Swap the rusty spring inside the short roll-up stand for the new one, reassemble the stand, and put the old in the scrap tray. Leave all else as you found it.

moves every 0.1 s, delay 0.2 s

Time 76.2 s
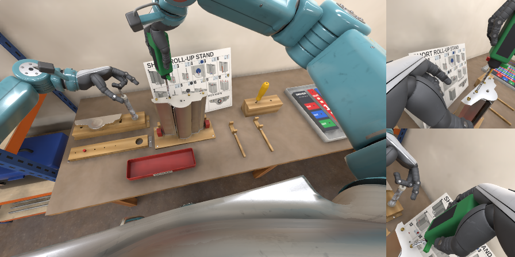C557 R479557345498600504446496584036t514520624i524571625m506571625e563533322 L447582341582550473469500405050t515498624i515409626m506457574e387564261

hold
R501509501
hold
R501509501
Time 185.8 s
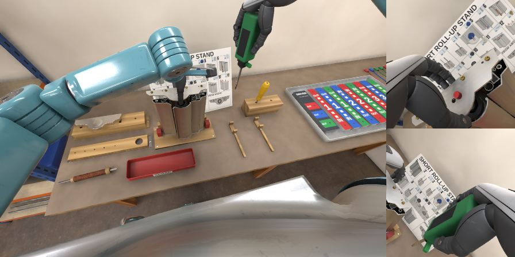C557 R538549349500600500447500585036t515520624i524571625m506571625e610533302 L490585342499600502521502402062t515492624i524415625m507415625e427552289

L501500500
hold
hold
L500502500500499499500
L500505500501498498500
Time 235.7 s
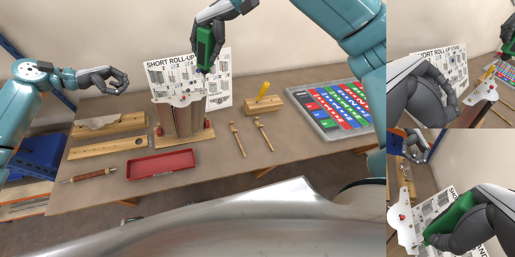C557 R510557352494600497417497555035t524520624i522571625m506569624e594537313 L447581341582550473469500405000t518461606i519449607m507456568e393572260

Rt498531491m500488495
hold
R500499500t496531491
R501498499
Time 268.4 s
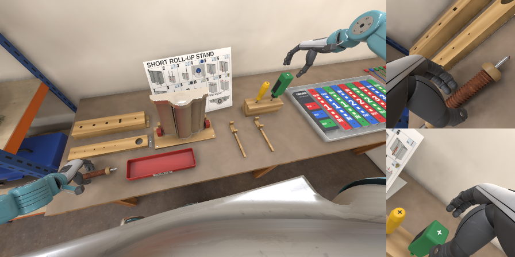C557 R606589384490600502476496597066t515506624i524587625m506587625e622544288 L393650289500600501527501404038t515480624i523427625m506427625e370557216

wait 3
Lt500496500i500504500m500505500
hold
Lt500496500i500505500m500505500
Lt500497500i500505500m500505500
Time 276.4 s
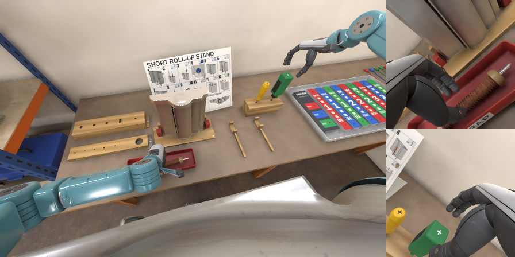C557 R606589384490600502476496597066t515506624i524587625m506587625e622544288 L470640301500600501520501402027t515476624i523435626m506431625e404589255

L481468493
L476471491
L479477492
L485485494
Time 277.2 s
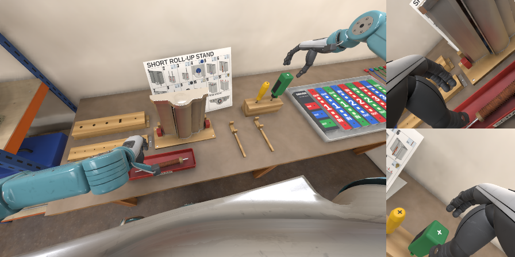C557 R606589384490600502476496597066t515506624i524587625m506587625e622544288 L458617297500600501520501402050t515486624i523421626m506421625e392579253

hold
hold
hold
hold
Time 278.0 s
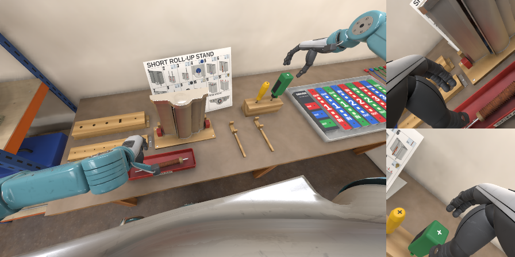C557 R606589384490600502476496597066t515506624i524587625m506587625e622544288 L458617297500600501520501402050t515486624i523421626m506421625e392579253

done
